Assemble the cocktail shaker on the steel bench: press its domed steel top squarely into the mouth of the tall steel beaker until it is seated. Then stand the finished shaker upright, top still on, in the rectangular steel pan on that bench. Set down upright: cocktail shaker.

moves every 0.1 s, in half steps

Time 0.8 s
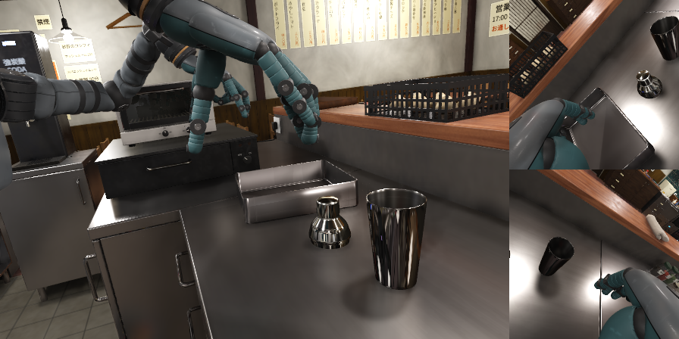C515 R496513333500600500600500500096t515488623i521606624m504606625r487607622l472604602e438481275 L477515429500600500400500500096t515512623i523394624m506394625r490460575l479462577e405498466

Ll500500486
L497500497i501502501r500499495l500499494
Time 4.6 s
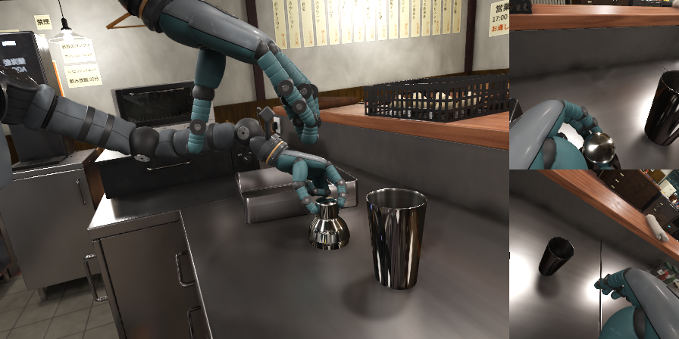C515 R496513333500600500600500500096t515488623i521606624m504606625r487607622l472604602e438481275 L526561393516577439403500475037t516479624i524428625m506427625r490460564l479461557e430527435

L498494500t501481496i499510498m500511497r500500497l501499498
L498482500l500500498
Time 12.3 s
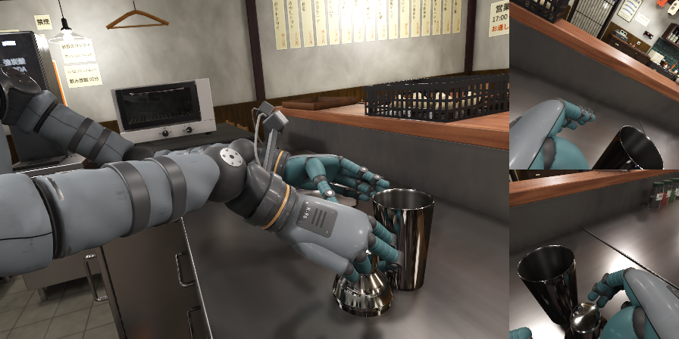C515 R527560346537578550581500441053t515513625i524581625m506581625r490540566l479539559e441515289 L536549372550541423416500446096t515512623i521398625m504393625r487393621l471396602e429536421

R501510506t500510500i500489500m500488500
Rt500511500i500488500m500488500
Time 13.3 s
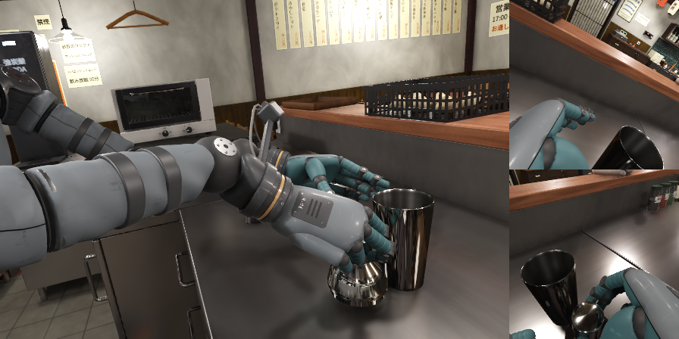C515 R526554345537578550581500441036t515520624i524572625m507571625r490540561l479540555e441514287 L536549372550541423416500446096t515512623i521398625m504393625r487393621l471396602e429536421

R483418488t502523494r500500497l500500498
R487406491500496500500
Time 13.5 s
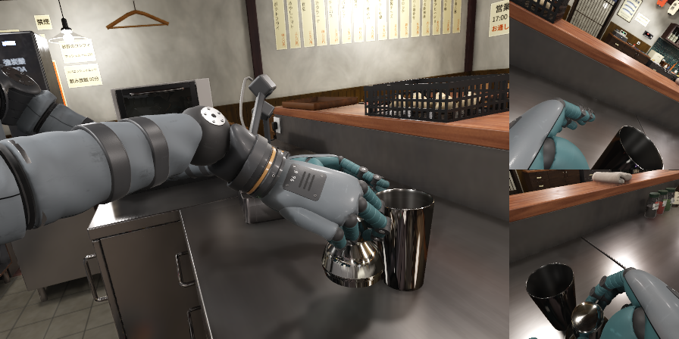C515 R524545344537578550581500442036t515520624i524572625m507571625r490540559l479540554e441510284 L536549372550541423416500446096t515512623i521398625m504393625r487393621l471396602e429536421

R493394496500492500500r500501497l500501498
R495392497500490500500
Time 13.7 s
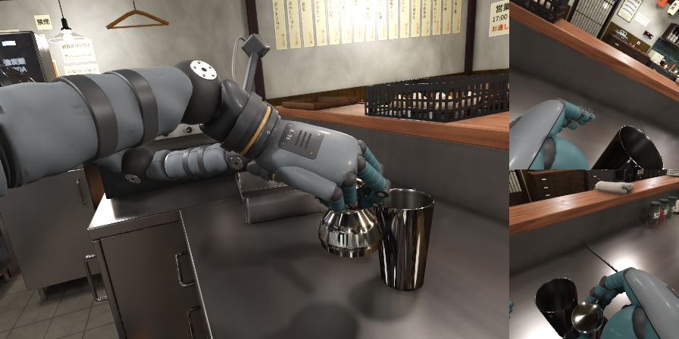C515 R524533344535578552583500444036t515521624i524572625m507571626r490541558l479540552e441504282 L536549372550541423416500446096t515512623i521398625m504393625r487393621l471396602e429536421

R511400503499492502500
R540420513493494506500r500501499l500501499
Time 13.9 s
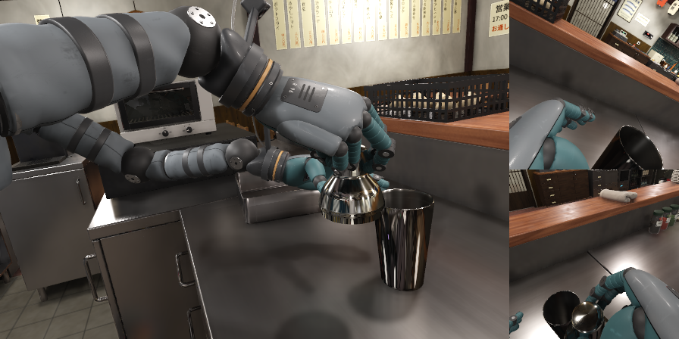C515 R526523344532579552585500447036t515521624i524572625m507571626r490541557l478541552e442499282 L536549372550541423416500446096t515512623i521398625m504393625r487393621l471396602e429536421

R561446522489494507500
R563478524487498507500
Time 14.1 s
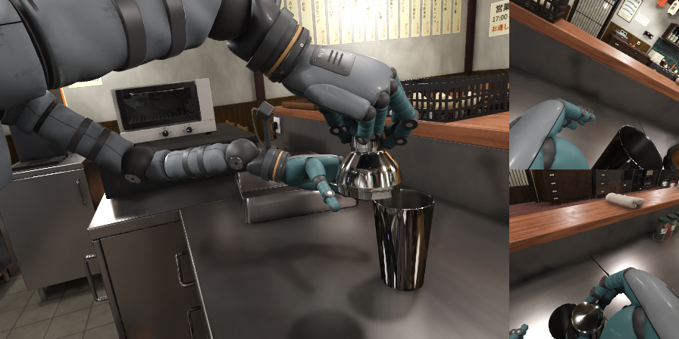C515 R533519347529582549586501448036t515521624i524572625m507571626r490542557l478542551e446493290 L536549372550541423416500446096t515512623i521398625m504393625r487393621l471396602e429536421

R558500519489500505500r499501499 L496498501
R545512516492500502500
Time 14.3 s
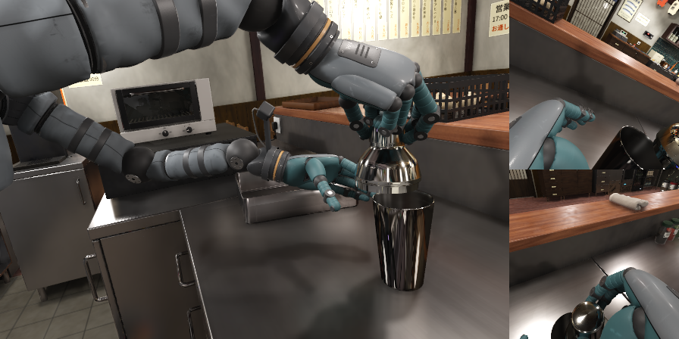C515 R540519349527585546586501449036t515521624i524572625m507571626r490542556l478542551e448491301 L536549372550541423416500446096t515512623i521398625m504393625r487393621l471396602e429536421

R532516513494500501500
R514512507
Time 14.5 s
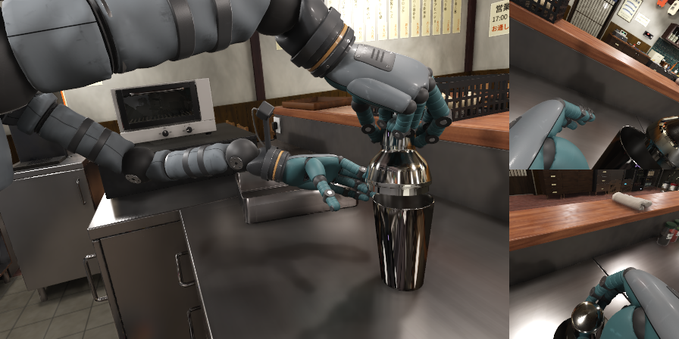C515 R543521351526586544586501449036t515521624i524572625m507571626r490542556l478542551e449490309 L536549372550541423416500446096t515512623i521398625m504393625r487393621l471396602e429537421

R500504500500502498500
hold
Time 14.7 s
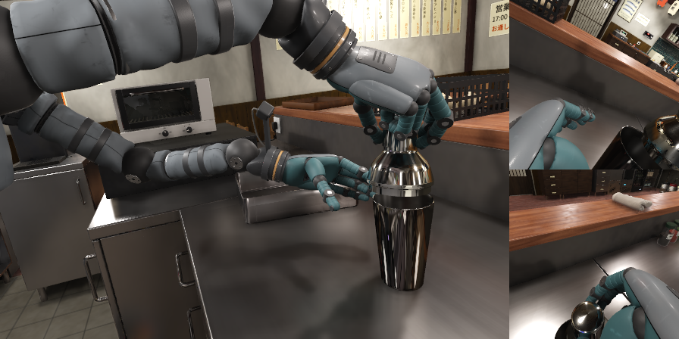C515 R543521351526586544586500448036t515521624i524572625m507571626r490542556l478542551e449490311 L536549372550541423416500446096t515512623i521398625m504393625r487393621l471396602e429537421

hold
R493500498
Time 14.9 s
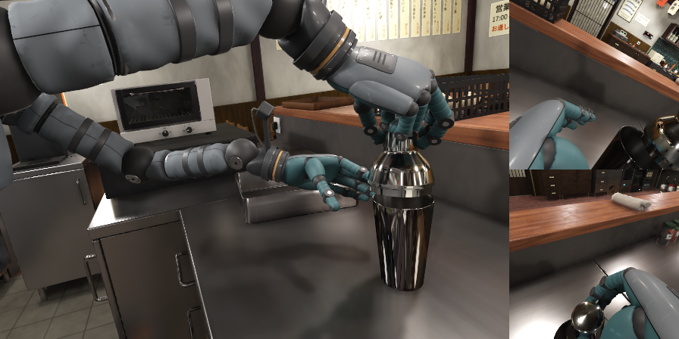C515 R543521350527586544586500448036t515521624i524572625m507571626r490542556l478542551e449490311 L536549372550541423416500446096t515512623i521398625m504393625r487393621l471396602e429537421

hold
R497502503497500497500t504531490i497484495m499484494r500501500
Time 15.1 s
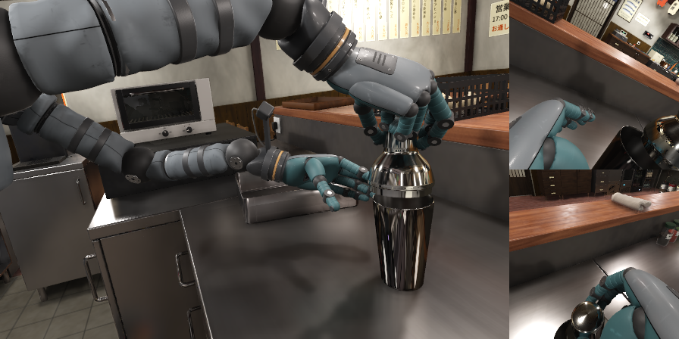C515 R543522351527586544585500448036t515521624i524572625m507571626r490542556l478542551e449490311 L536549372550541423416500446096t515512623i521398625m504393625r487393621l471396602e429537421

R504506516493500489500t505534489i497482495m499483493
R506512523493498487500t505536488i497481495m499481493
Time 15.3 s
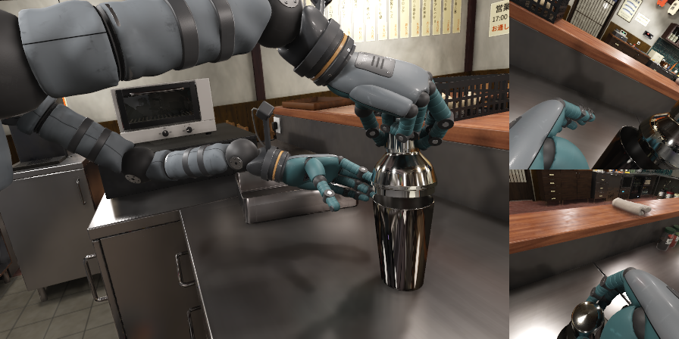C515 R545523353531586542586494449035t516521624i523572625m506571625r490543556l478542551e449491312 L536549372550541423416500446096t515512623i521398625m504393625r487393621l471396602e429536421

R501514520495498489500i498481495
R495514512
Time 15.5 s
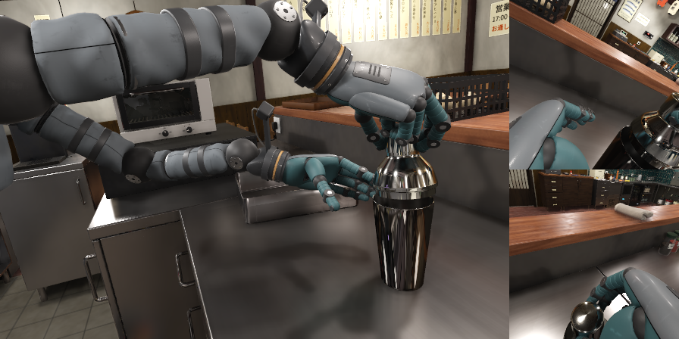C515 R546525355533585540586491449035t517520624i523571625m506570625r490543556l478542551e448492314 L536549373550541423416500446096t515512623i521398625m504393625r487393621l471396602e429536421

R493514504
R493510504
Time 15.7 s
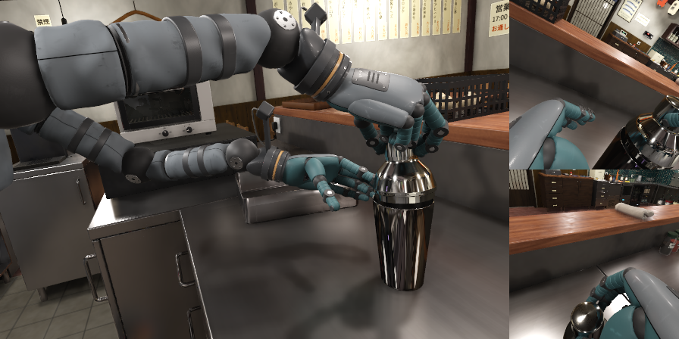C515 R546526356533585540586491449035t517520625i523571625m506570625r490543556l478542551e448493315 L536549372550541423416500446096t515512623i521398625m504393625r487393621l471396602e429536421

R492506508
R492502510502500500500
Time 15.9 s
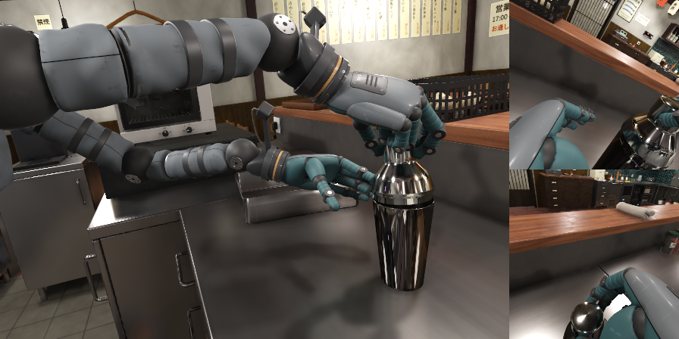C515 R546527357533585541586491449035t517520625i523571625m506570625r490543556l478542551e448493316 L536549372550541423416500446096t515512623i521398625m504393625r487393621l471396602e429536421

R491500506504500499500t502537487m500483494
R492502500508500500500
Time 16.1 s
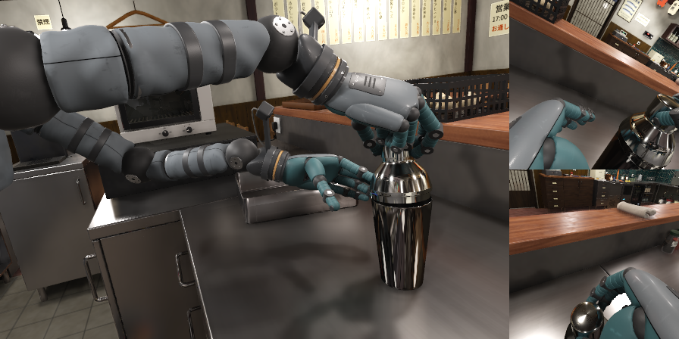C515 R545527358534584542586491449035t516520624i524571625m506570625r490543556l478542551e448493316 L536549372550541423416500446096t515512623i521398625m504393625r487393621l471396602e429536421

R493506489513500501500
R494510485515500503500
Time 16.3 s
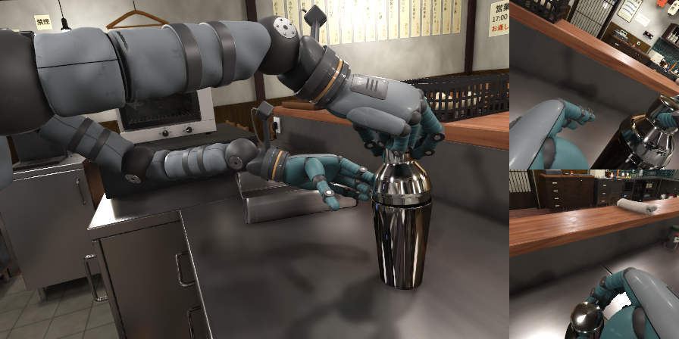C515 R545527357533582546586494449035t516521624i524571625m507570625r490543556l478542551e448494314 L536549372550541423416500446096t515512623i521398625m504393625r487393621l471396602e429536421

R495512487515500503500
R495516489511500502500
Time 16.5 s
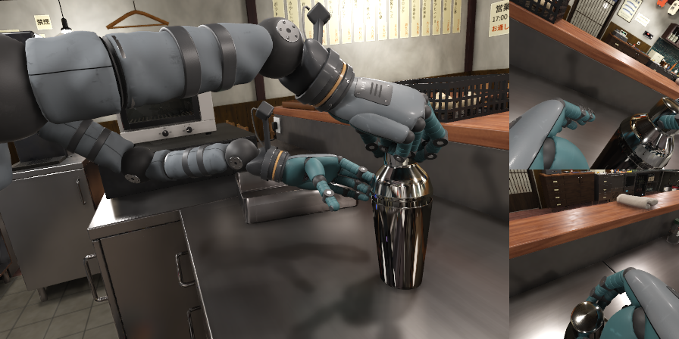C515 R546528356533580551586497448035t516521624i524571625m507570625r490543556l478542551e448495312 L536549372550541423416500446096t515512623i521398625m504393625r487393621l471396602e429536421

R494516491
R494520493
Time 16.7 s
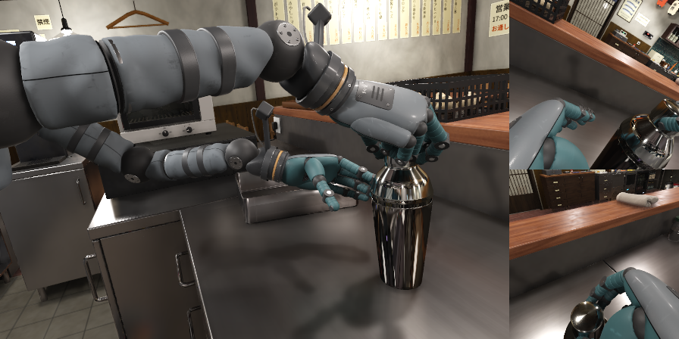C515 R545528355533579552586498449035t516521624i524571625m507570625r490543556l478542551e448496310 L536549372550541423416500446096t515512623i521398625m504393625r487393621l471396602e429536421

R495524495
R495528497
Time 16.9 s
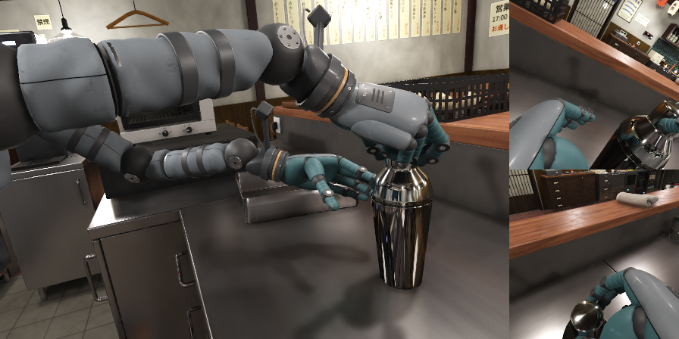C515 R545529355534578552586498449035t517521624i524571625m507570625r490543556l478542551e448496310 L536549372550541423416500446096t515512623i521398625m504393625r487393621l471396602e429536421

R495532497
R496532499
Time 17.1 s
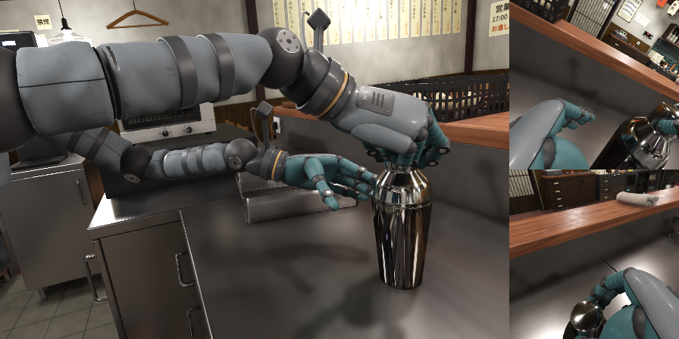C515 R545530355534578552586497449035t518521624i524572625m507570625r490543556l478542551e448497310 L536549372550541423416500446096t515512623i521398625m504393625r487393621l471396602e429536421

R496532499
R496530499
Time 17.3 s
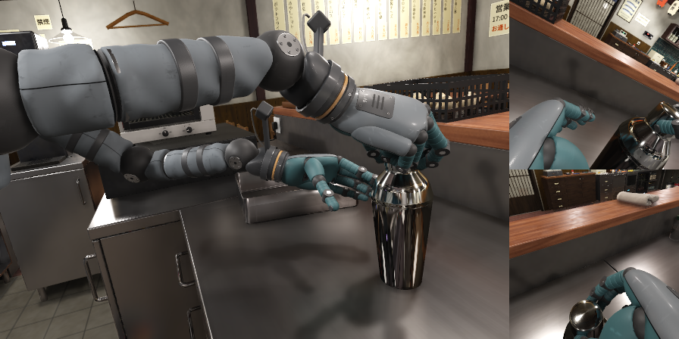C515 R546530355534578553586497449035t519521624i524572625m507570625r490543556l478542551e448497310 L536549372550541423416500446096t515512623i521398625m504393625r487393621l471396602e429536421

hold
R495522497
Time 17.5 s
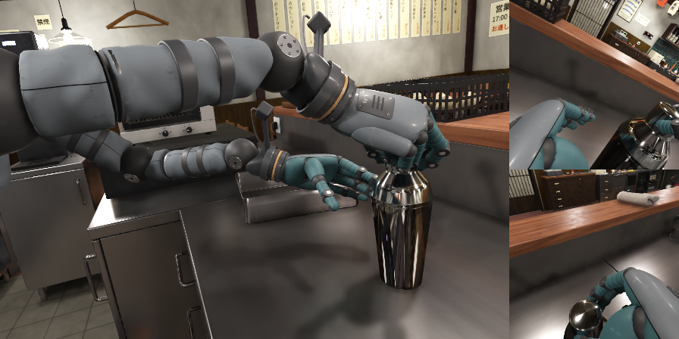C515 R546530355534578552586497449035t519521624i524572625m507570625r490543556l478542551e448497310 L536549372550541423416500446096t515512623i521398625m504393625r487393621l471396602e429536421

R495512497
R495504497
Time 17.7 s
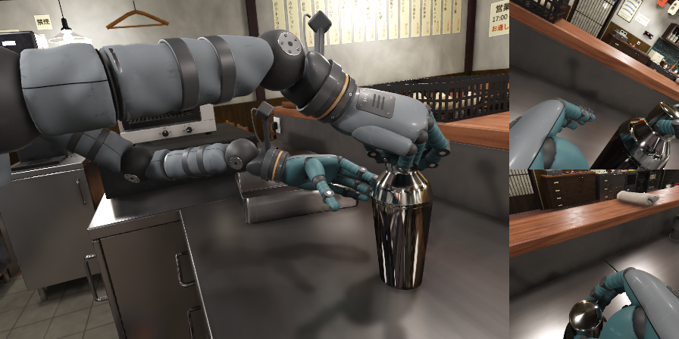C515 R546530355533579552586498449035t519521624i524572625m507570625r490543556l478542551e448497310 L536549372550541423416500446096t515512623i521398625m504393625r487393621l471396602e429536421

R495498497
R493492498
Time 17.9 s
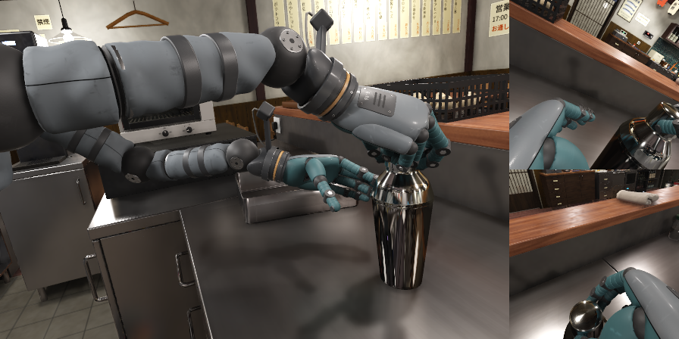C515 R546530355533579552586498448035t518521624i524572625m507570625r490543556l478542551e448497310 L536549372549541423416500446096t515512623i521398625m504393625r487393621l471396602e429536421

R493488498
R493486498
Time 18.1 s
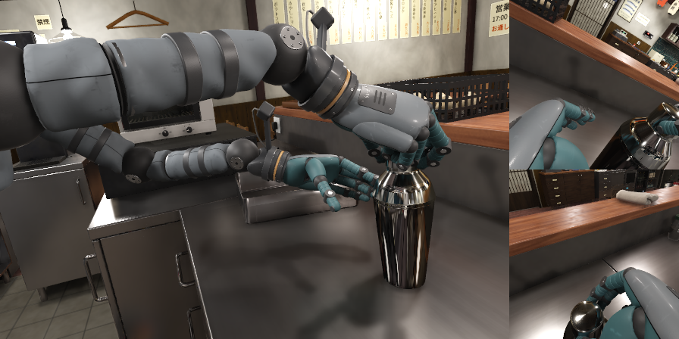C515 R546529355532579551586498448035t516521624i524572625m507570626r490543556l478542551e448496310 L536549372549541423416500446096t515512623i521398625m504393625r487393621l471396602e429536421

Rt503536488m499482493
hold
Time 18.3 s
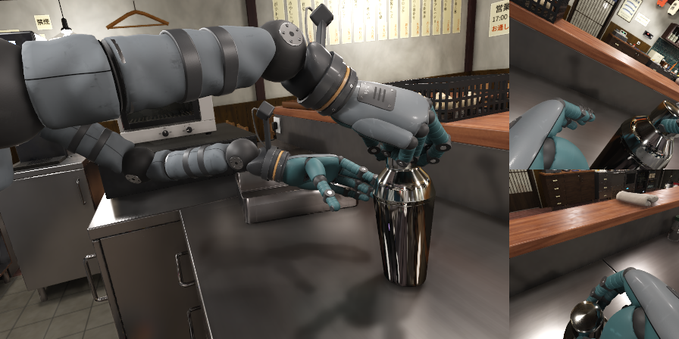C515 R546529355533579551586498448035t516521624i524572625m507570626r490543556l478542551e448496310 L536549372550541423416500446096t515512623i521398625m504393625r487393621l471396602e429537421

hold
Rt505536487
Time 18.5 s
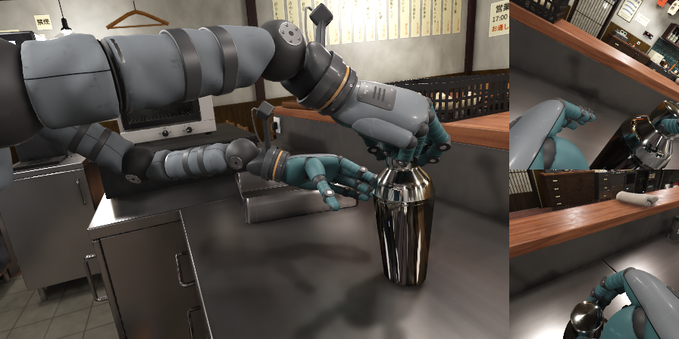C515 R546528355533579551586498448035t516521624i524572625m507570626r490543556l478542551e448496310 L536549372550541423416500446096t515512623i521398625m504393625r487393621l471396602e429537421

hold
hold
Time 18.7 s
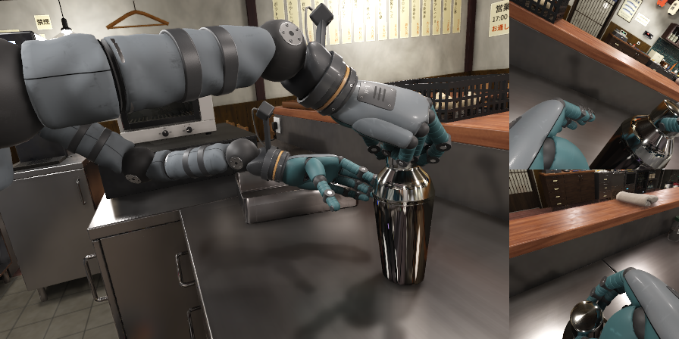C515 R546528355533579551586498448035t517521624i524572625m507570625r490543556l478542551e448496310 L536549372550541423416500446096t515512623i521398625m504393625r487393621l471396602e429537421

R491498498
R489498497
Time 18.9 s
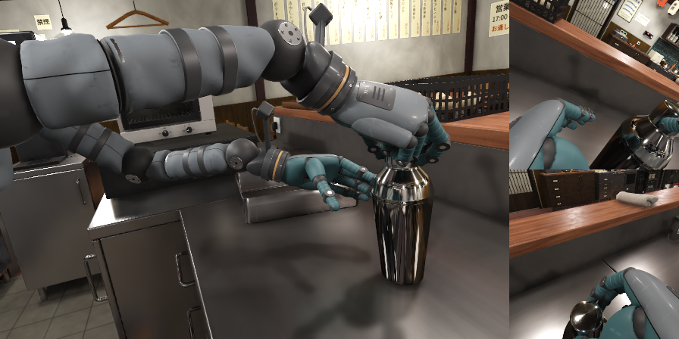C515 R545528355533579551586498448035t518521624i524572625m507570625r490543556l478542551e448496309 L536549372550541423416500446096t515512623i521398625m504393625r487393621l471396602e429537421

R491498496
hold
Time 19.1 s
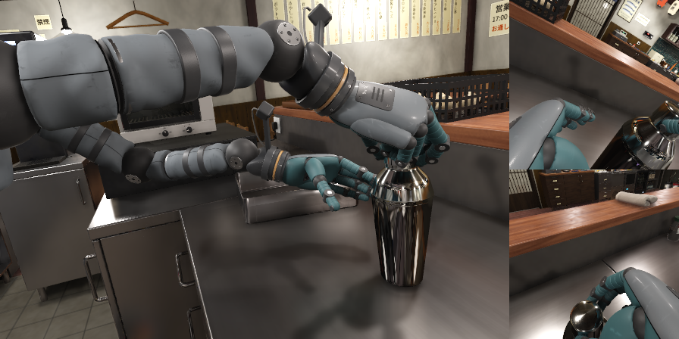C515 R545529354533579551586498448035t518521624i524572625m507570625r490543556l478542551e448496308 L536549372550541423416500446096t515512623i521398625m504393625r487393621l471396602e429537421

hold
hold
